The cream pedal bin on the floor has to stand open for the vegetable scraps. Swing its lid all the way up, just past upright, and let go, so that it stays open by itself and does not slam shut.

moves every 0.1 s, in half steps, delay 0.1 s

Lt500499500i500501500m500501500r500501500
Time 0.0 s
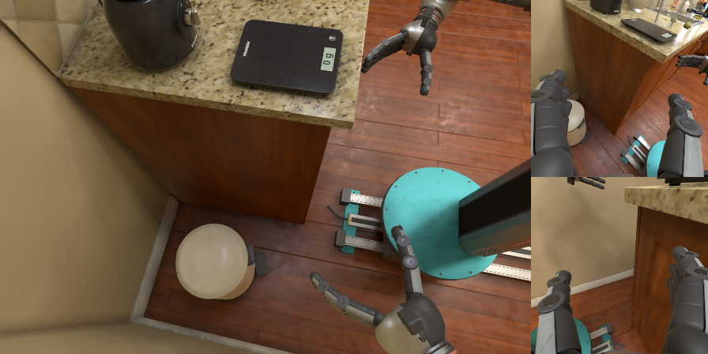C568 R569660381448517417415496553126t500425645i523574647m500574647r477574647e679631400 L531631269455532584585488550126t500576645i523426647m500426647r477426647e640628237

R504500501 L498508499496500501500t500494500i500506500m500506500r500506500
R509500504 L494520498487500501500t500488500i500512500m500512500r500512500
R516500508 L492534498479498503500t500488500i500512500m500512500r500512500
R522500510 L488548497470498504500t500490500i500511500m500511500r500511500
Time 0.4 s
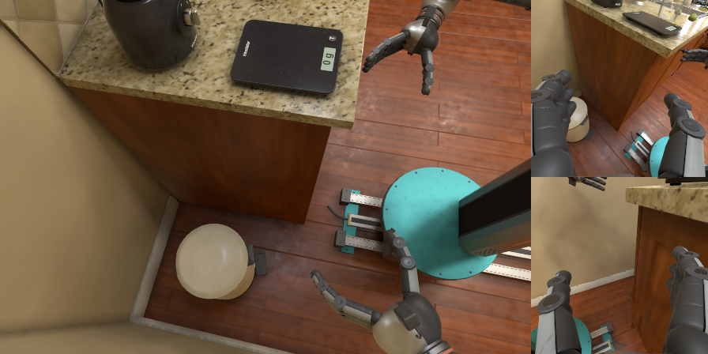C568 R571660382448518417415496553126t500425645i523574647m500574647r477574647e680630401 L530635269454538580585494552112t500566645i523437647m500437647r477437647e640628236

R528500512 L486556496464498503500t500493500i500511500m500511500r500511500
R533500515 L486558498462496502500t500494500i500511500m500511500r500511500
R537500518 L486560498462496504500t500494500i500504500m500504500r500504500
R540500519 L486560498464498505500t500493500i500504500m500504500r500504500e496508522
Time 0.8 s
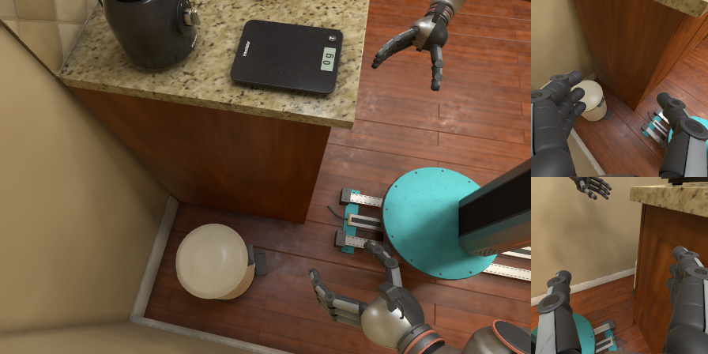C568 R578660385448518417415496553126t500425645i523574647m500574647r477574647e686627402 L527648268451557566584511553093t500559646i523448647m500448647r477448647e639629237

R543500518 L486560496464498503500t500492499i500503500m500503500r500503500
R543500518 L486560498462496504500t500497500i500505500m500505500r500505500
R543500518 L486562498462496504500t500501500i500501500m500501500r500501500
R544500520 L486562498462498504500t500498500
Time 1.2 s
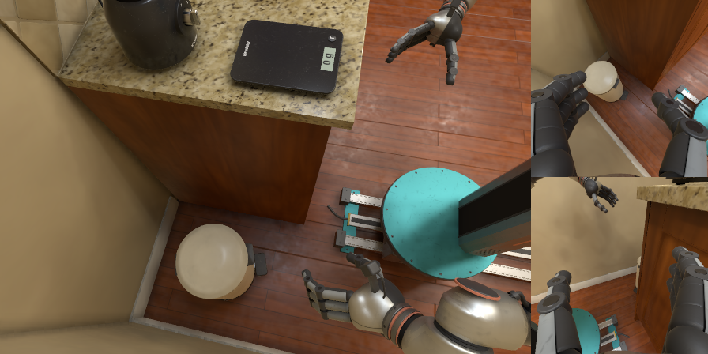C568 R588660389447518417415496553126t500425645i523574647m500574647r477574647e693624403 L523662267448571547583528549085t500554645i523451647m500451647r477451647e638631243

R542500520 L486562498462498502500t500490500i500505500m500505500r500505500
R542500520e525486500 L486560498462496502500t500497500i500500499m500500499r500500499
R542500520 L486562498462496504500t500493500i500504500m500504500r500504500
R542500520 L486562496462496504500t500502499i500497500m500497500r500497500
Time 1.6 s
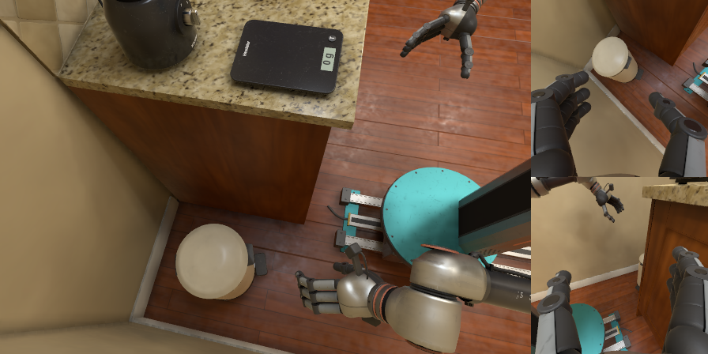C568 R598660394448518417415496553126t500425645i523574647m500574647r477574647e699620404 L520676266446580525581542540079t500549646i523453646m500453646r477453646e636633251

R539500518 L486562498464496505500i500498500m500498500r500498500
R535502516 L486564498464496505500
R530502512 L486562498464498505500t500502500
R524500511 L486560498464498503500
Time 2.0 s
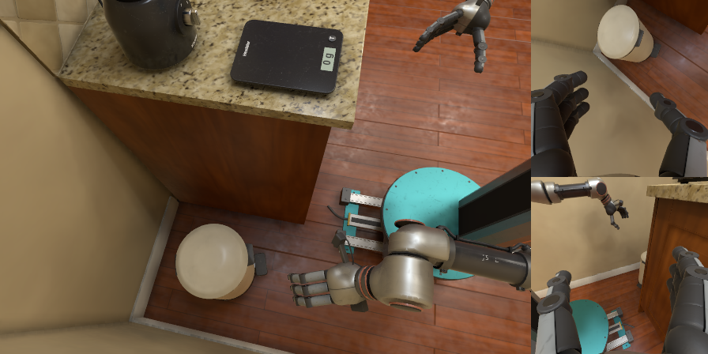C568 R605660397447518417415496553126t500425645i523574647m500574647r477574647e704617405 L517690265443582501579555528082t500550645i523451647m500451647r477451647e634635261

R518500509 L490552497470496502500
R515500506 L492538500479496503500
R510500503 L496522499487498503500
hold
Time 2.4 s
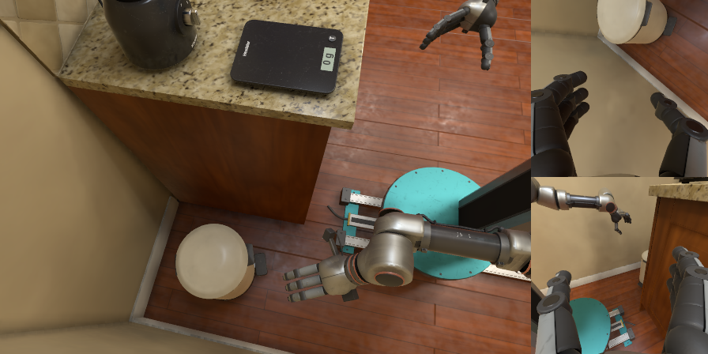C568 R609660399448518417415496553126t500425645i523574647m500574647r477574647e706615405 L515698264441580486578560519083t500551645i523451647m500451647r477451647e631636269

hold
hold
hold
B505500495
B518500482
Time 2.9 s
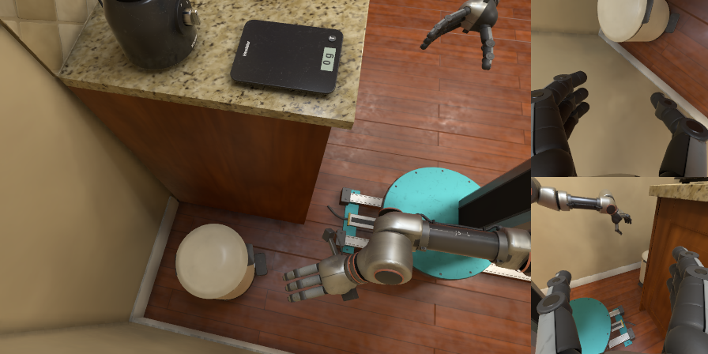C568 R609660399448517417415496553126t500425645i523574647m500574647r477574647e706615405 L515698264441580486577560519083t500551645i523451647m500451647r477451647e630636270

L498502501 B534500467
B546501456
L493506502499500498500 B548503453
B541504459
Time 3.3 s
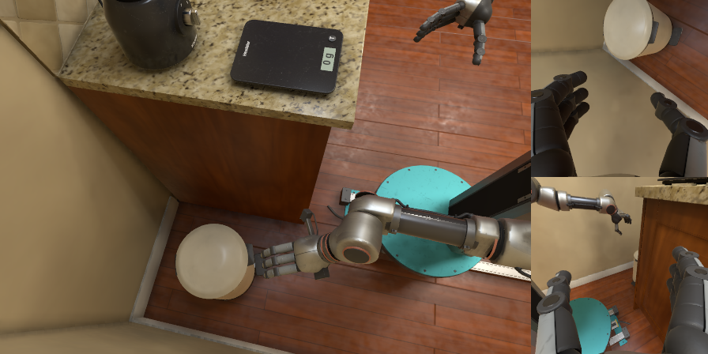C568 R601660406439517423421496561126t500425645i523574647m500574647r477574647e697615401 L493698283440580492579560511083t500551645i523451647m500451647r477451647e606636276

B527504473
B510502489
hold
hold
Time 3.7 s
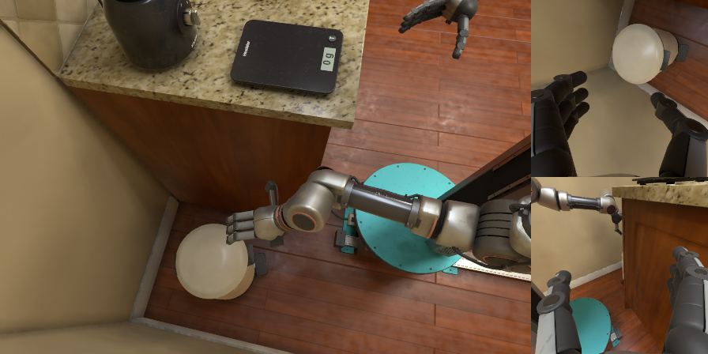C568 R596660410434518427426497567126t500425645i523574647m500574647r477574647e693615399 L480699294440580496580560505083t500551645i523451647m500451647r477451647e596636279

hold
hold
hold
hold
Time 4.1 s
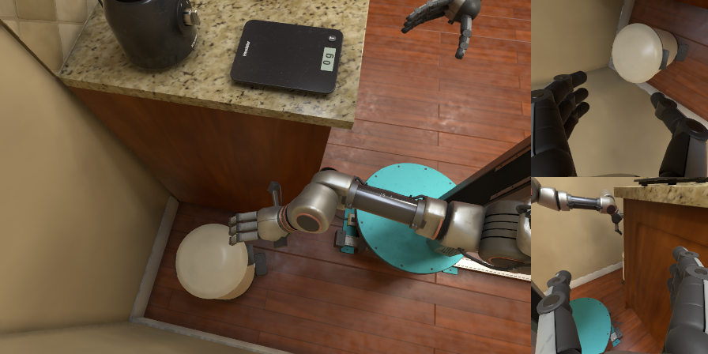C568 R597660410434518427425497567126t500425645i523574647m500574647r477574647e694615399 L481698294440580496580560505083t500551645i523451647m500451647r477451647e597636279

hold
hold
R500506500e500506500 L500506500e500506500
R500516500e500516500 L500516500e500516500
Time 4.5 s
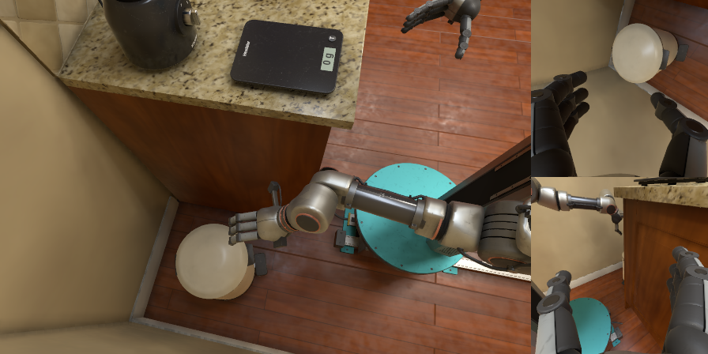C568 R597660410434517427425496567126t500425645i523574647m500574647r477574647e694615399 L481698294440580496580560505083t500551645i523451647m500451647r477451647e597636279

R500526500e500526500 L500526500e500526500
R500534500e500536500 L500534500e500536500
R500544500e500542500 L500544500e500542500
R500552500e498546501 L500552500e498542501
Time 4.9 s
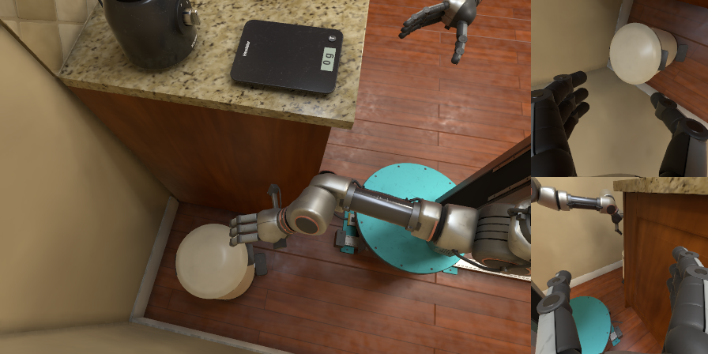C568 R597667410434517427425496567126t500425645i523574647m500574647r477574647e693623399 L481705294440580496580560505083t500551645i523451647m500451647r477451647e596643279

R500548500e498544501 L500550500e498542501
R500544500e498542499 L500546500e499542502
R500542500e500542500 L500542500e500540500
R500538500e500540500 L500538500e500540500
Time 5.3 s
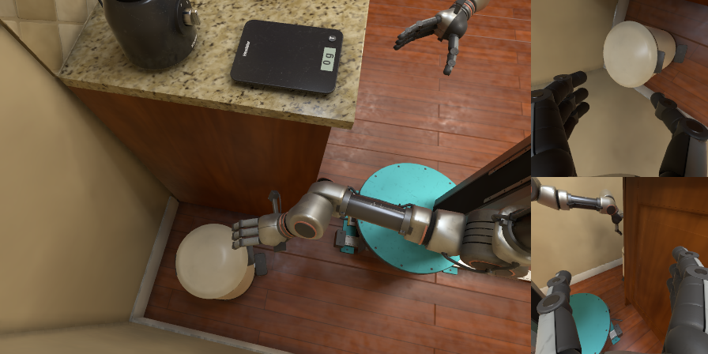C568 R597677410434517427425496567126t500425645i523574647m500574647r477574647e693632399 L481716294440580496580560505083t500551645i523451647m500451647r477451647e596653279

R500540500e500540500 L500538500e500540500
R500540500e500540500 L500538500e500540500
R500540500e500540500 L500540500e500540500
R500538500e502540501 L500540500e500540500
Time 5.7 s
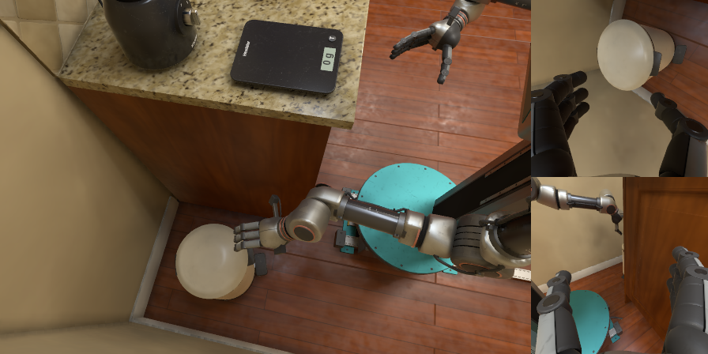C568 R597686410434517427425496567126t500425645i523574647m500574647r477574647e693641399 L481725294440580496580560505083t500551645i523451647m500451647r477451647e596661279

R500540500e500540500 L500540500e500540500
R500538500e500540500 L500538500e500540500
R500538500e500540500 L500540500e500540500
R500540500e500540500 L500540500e500540500
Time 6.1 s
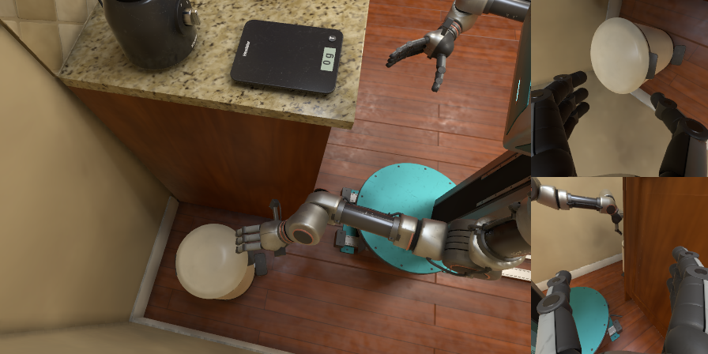C568 R597695410434517427425496566126t500425645i523574647m500574647r477574647e693650399 L481733294440580496580560505083t500551645i523451647m500451647r477451647e596670279

R500540500e500540500 L500540500e500540500
R500540500e500540500 L500540500e500540500
R500540500e500540500 L500540500e500540500
R500540500e500540500 L500538500e501540498
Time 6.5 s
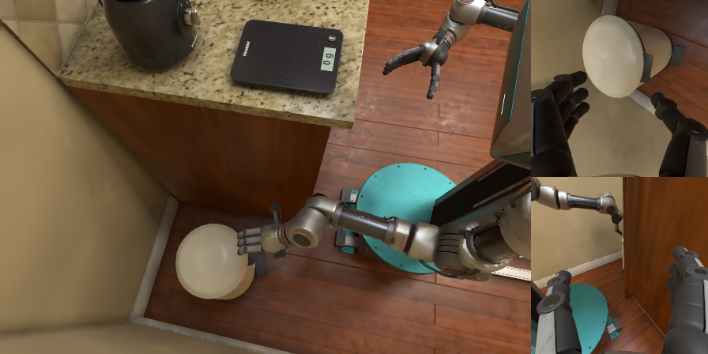C568 R597704410434517427425496567126t500425645i523574647m500574647r477574647e693659399 L481742294440580496580560505083t500551645i523451647m500451647r477451647e596679279

R500540500e500540500 L500538500e500540500
R500538500e502540501 L500538500e500540500
R500532500e504538501 L500534500e501540498
R500524500e504532499 L500524500e503536497
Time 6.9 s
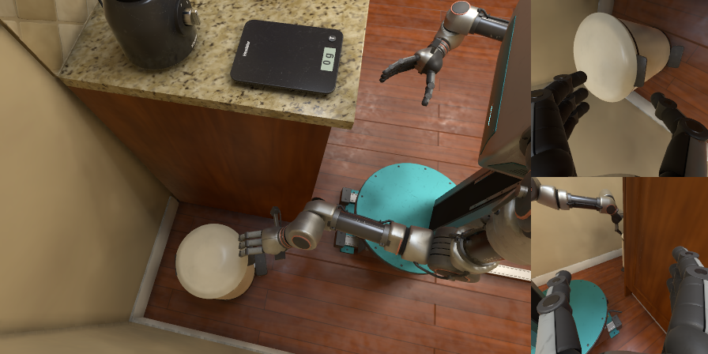C568 R597712410434517427425496567126t500425645i523574647m500574647r477574647e693668399 L481751294440580496580560505083t500551645i523451647m500451647r477451647e596688279

R500512500e502518499 L500514500e502520499
R500504500 L500504500
hold
hold
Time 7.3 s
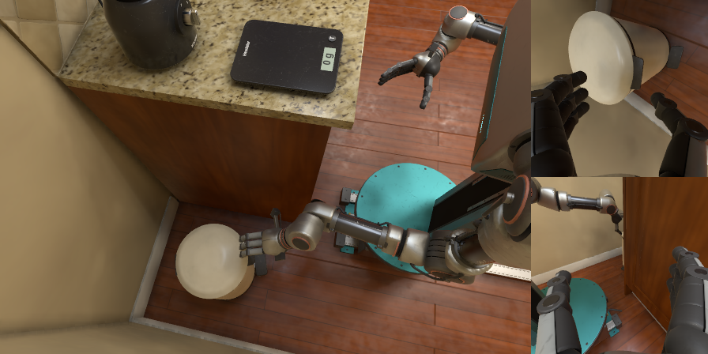C568 R597715410434517427425496567126t500425645i523574647m500574647r477574647e694670399 L481753294440580496580560505083t500551645i523451647m500451647r477451647e597691279

hold
L496524499500500508500
L492546500498500514500
L487558501498500516500
L482562499498498516500
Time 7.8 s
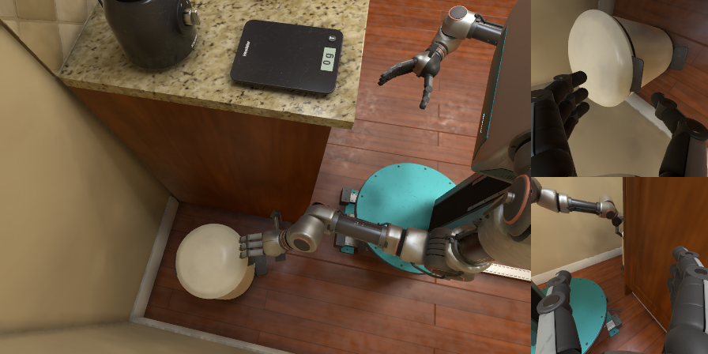C568 R597715410434517427425496567126t500425645i523574647m500574647r477574647e694670399 L479759294435576495575565505083t500551645i523451647m500451647r477451647e596691283

L481554501498500514500
L483544502500500508500
L482534499501500504500
L482526499
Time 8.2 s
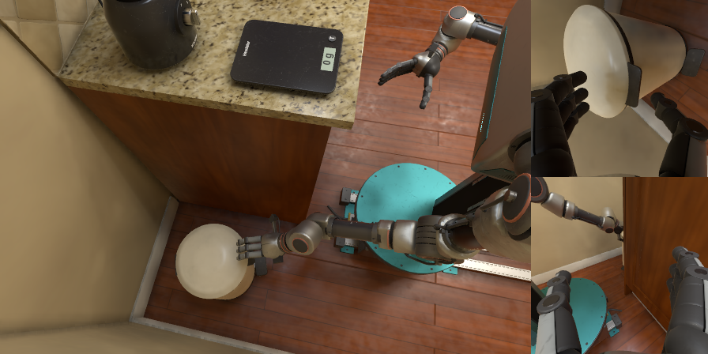C568 R597715410434518427425496567126t500425645i523574647m500574647r477574647e694670399 L475770294429570495570571505083t500551645i523451647m500451647r477451647e589690291

L480522497
L480518497
L478510498
L476502498
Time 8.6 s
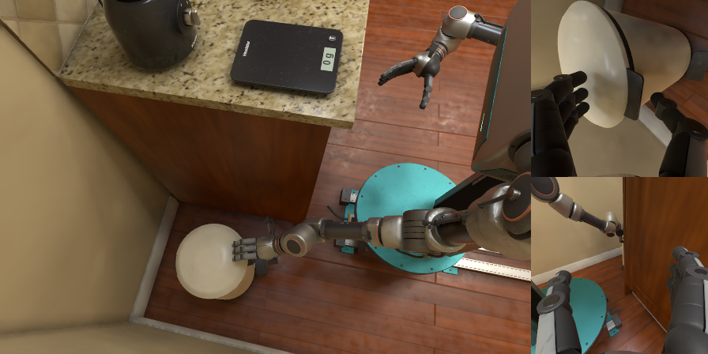C568 R597715410434517427425496567126t500425645i523574647m500574647r477574647e694670399 L471775293428570495569572505083t500551645i523451647m500451647r477451647e582690294

L481492495
L486482496
L492476498
L496470501
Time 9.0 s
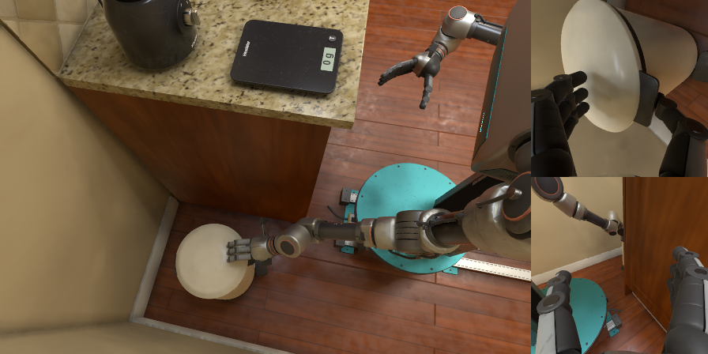C568 R597715410434517427425496567126t500425645i523574647m500574647r477574647e694670399 L467772292428570495569572505084t500552645i523451647m500451647r477451647e581690291

L498466499
L498462499t500498500
L494456500
L492450500t500497500
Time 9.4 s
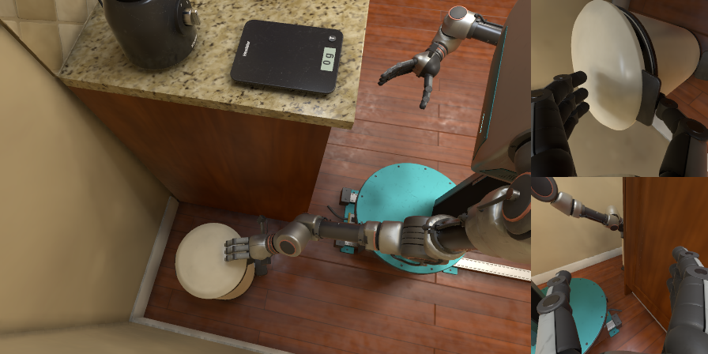C568 R597715410434517427425496567126t500425645i523574647m500574647r477574647e694670399 L466765293428570495569572505084t500552645i523451647m500451647r477451647e585691287

L488438499
L482430497501500498500e499502467
L474420497501500496500
L464412495500500494500
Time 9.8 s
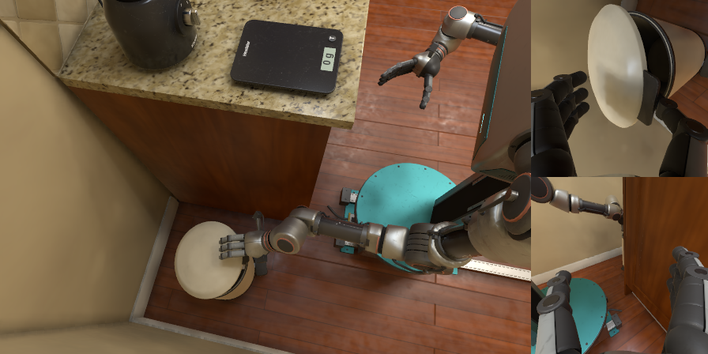C568 R597715410434517427425496567126t500425645i523574647m500574647r477574647e694670399 L463751292429570495570571505083t500551645i523451647m500451647r477451647e585691280

L452410493500500494500
L444412491500500492500
L436418491500500492500
L430422490500500492500
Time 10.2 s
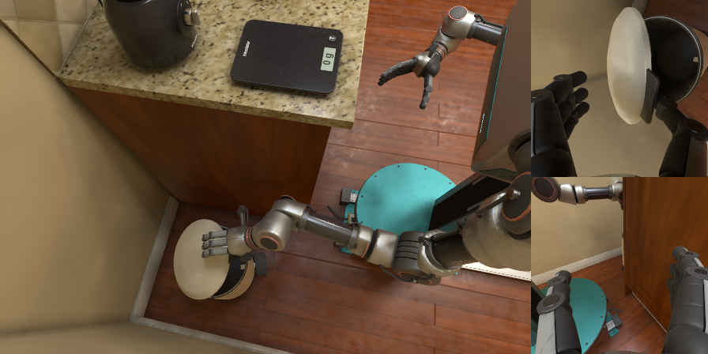C568 R597715410434517427425496567126t500425645i523574647m500574647r477574647e694670399 L453731291433574495574568505083t500551645i523451647m500451647r477451647e572690278

L424430490500500492500
L420436489502500494500
L418444489502500494500t500497500
L416452488
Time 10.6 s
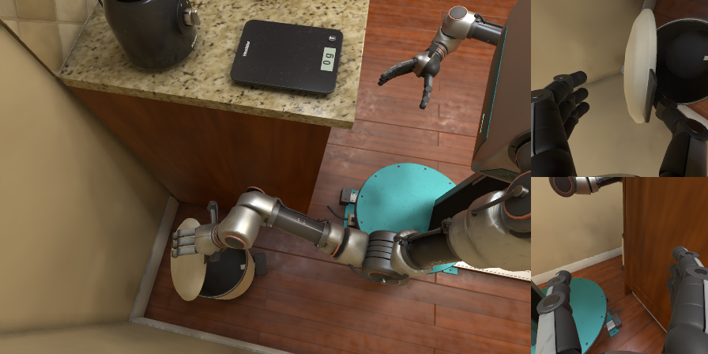C568 R597715410434517427425496567126t500425645i523574647m500574647r477574647e694670399 L436716288437577496577564505083t500551645i523451647m500451647r477451647e552685278

L419460487499500496500
L426470489
L432476490
L438482492t500499500
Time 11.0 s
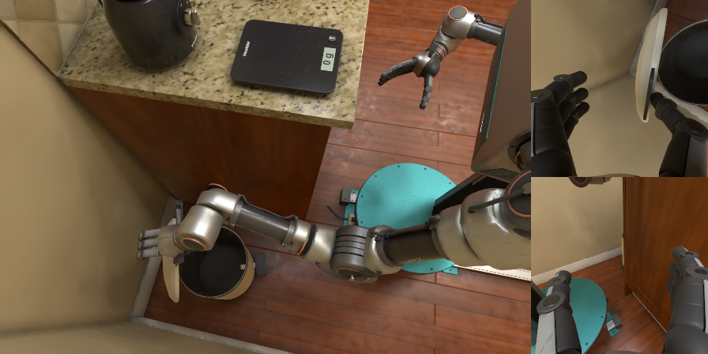C568 R597715410434517427425496567126t500425645i523574647m500574647r477574647e694670399 L419709286439579496579561505082t500550645i523451647m500451647r477451647e535676279

L444488491
L450492493
L456494495
L462496494t500501500
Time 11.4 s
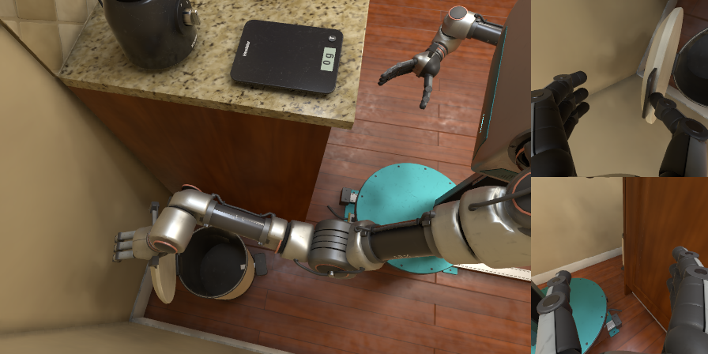C568 R597715410434517427425496567126t500425645i523574647m500574647r477574647e694670399 L406706284439579496579561505081t500550645i523451647m500451647r477451647e525668280

L469498494
L474500495
L480500499
L484500498
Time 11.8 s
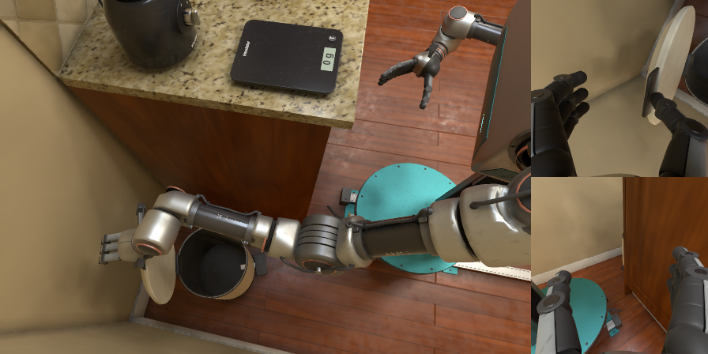C568 R597715410434517427425496567126t500425645i523574647m500574647r477574647e694670399 L400706283439579495579561505082t500550645i523451647m500451647r477451647e519663281

hold
L498500499
hold
hold
L522494504t500506500i500495500m500495500r500495500
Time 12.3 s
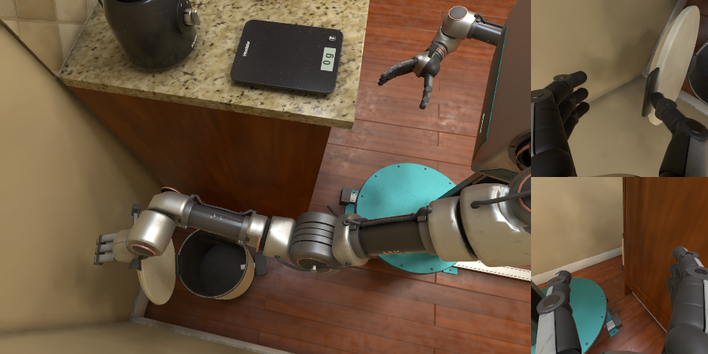C568 R597715410434517427425496567126t500425645i523574647m500574647r477574647e694670399 L398706283439579496579561505082t500550645i523451647m500451647r477451647e518662282

L547486504t500512500i500489500m500489500r500489500
L571482504t500514500i500485500m500485500r500485500
L590482505t500520500i500484500m500484500r500484500
L599484508501498498500t500515501i500485500m500485500r500485500e579558482
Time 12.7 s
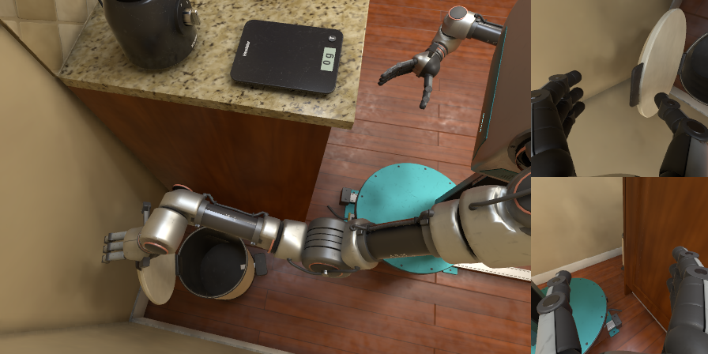C568 R597715410434517427425496567126t500425645i523574647m500574647r477574647e694670399 L410703284438579496579562505104t500561645i523439647m500439647r477439647e531673279

L601486508e579550484
L603490509501500498500t500504500i500494500m500494500r500494500e581544490
L604492507t500503499i500498500m500498500r500498500
L602492506501500498500
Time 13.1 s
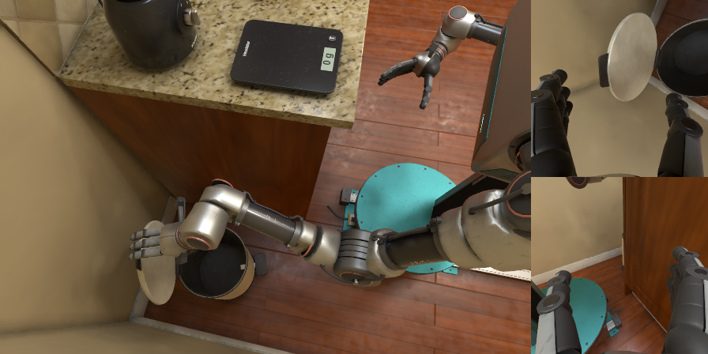C568 R597715410434517427425496567126t500425645i523574647m500574647r477574647e694670399 L433700286439579496579561506126t500573646i523426647m500426647r477426647e549683276

L595494507
L575496505
L550498505
L526500503501500498500
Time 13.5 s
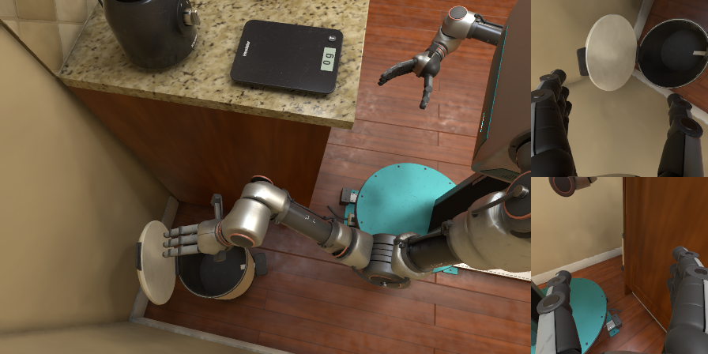C568 R597715410434517427425496567126t500425645i523574647m500574647r477574647e694670399 L451698287439579496579561506126t500575645i523426647m500426647r477426647e563688276

hold
hold
hold
hold
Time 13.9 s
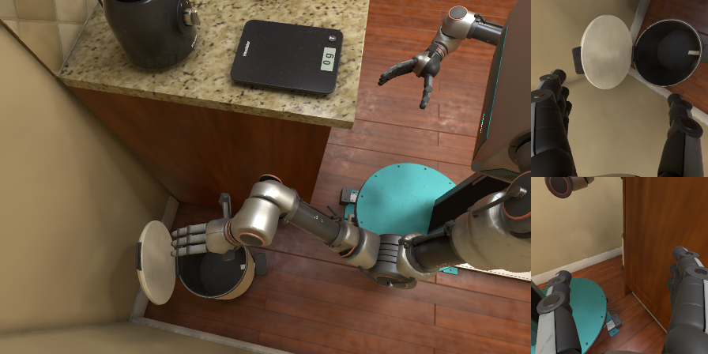C568 R597715410434517427425496567126t500425645i523574647m500574647r477574647e694670399 L453699287440580496579561506126t500575645i523426647m500426647r477426647e563688276

hold
hold
hold
hold
